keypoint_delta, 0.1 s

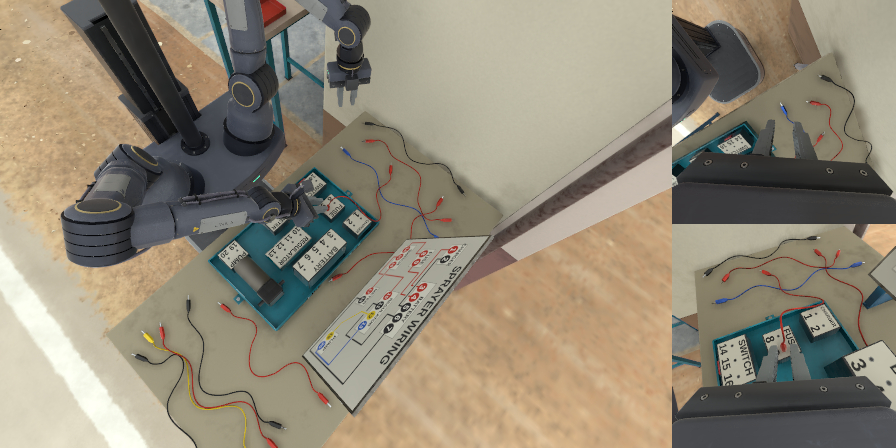R 3 850 402, 61 71 35, 49 0 -87, 17. L 71 752 695, 2 100 -6, 98 0 21, 26. Base. Camera 946, 5 93 38, 100 -5 0

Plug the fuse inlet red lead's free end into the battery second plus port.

R494465507496516477489516474 L514523452496499530495500538 B500500500
